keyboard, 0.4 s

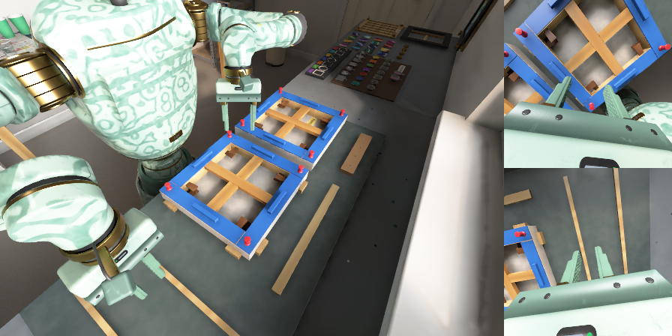R -166 402 101, 17 98 -13, -56 -1 -83, 27. L -31 399 499, 0 97 -26, -100 -1 -3, 60. Base. Camera 562, 1 76 65, 100 -1 0

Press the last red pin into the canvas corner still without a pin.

L> d87 w62 i1 q16
